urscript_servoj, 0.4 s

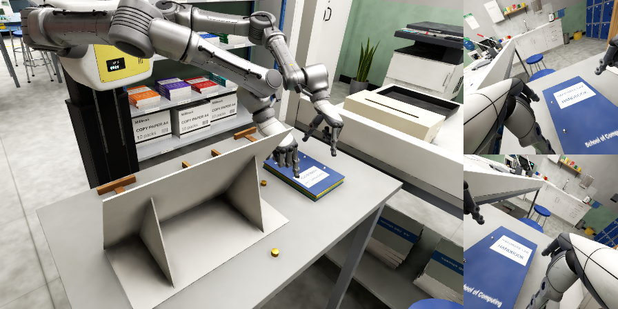R joints 101 19 -112 58 -100 49 -88, 775 38 73, 6 13 -99, 96 -30 1, 71, tips 9 -10 133, 17 107 136, 7 47 81, -11 43 72. L joints 76 52 -88 78 79 -32 45, 817 220 72, -4 -26 -97, -98 18 -1, 71, tips 9 10 133, 16 -107 136, 6 -47 81, -11 -43 71. Torso joints 721. Base. Camera 1054 -636 565, -48 69 -55, 81 59 4
servoj([1.7594, 0.3376, -1.9519, 1.0045, -1.7427, 0.8512, -1.5443]) # right
rq_move(80) # right
set_thumb([0.009, -0.010, 0.133]) # right
set_index([0.017, 0.107, 0.136]) # right
set_middle([0.007, 0.047, 0.081]) # right
set_ring([-0.011, 0.043, 0.072]) # right
servoj([1.3349, 0.9105, -1.5301, 1.3688, 1.3798, -0.5608, 0.7803]) # left
rq_move(81) # left
set_thumb([0.009, 0.010, 0.133]) # left
set_index([0.016, -0.107, 0.136]) # left
set_middle([0.006, -0.047, 0.081]) # left
set_ring([-0.011, -0.043, 0.071]) # left
set_torso([0.721])
set_base([0.000, 0.000, 0.0000])

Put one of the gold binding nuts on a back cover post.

servoj([1.8729, 0.4843, -1.9848, 1.2701, -1.7394, 0.8321, -1.5410]) # right
rq_move(78) # right
set_thumb([0.009, -0.011, 0.133]) # right
set_index([0.017, 0.112, 0.134]) # right
set_middle([0.006, 0.047, 0.081]) # right
set_ring([-0.010, 0.043, 0.071]) # right
servoj([1.3518, 0.8755, -1.5688, 1.4495, 1.2286, -0.5762, 0.8982]) # left
rq_move(123) # left
set_thumb([0.011, -0.005, 0.134]) # left
set_index([0.016, -0.099, 0.136]) # left
set_ring([-0.010, -0.043, 0.071]) # left
set_torso([0.724])
set_base([0.000, 0.000, 0.0004])
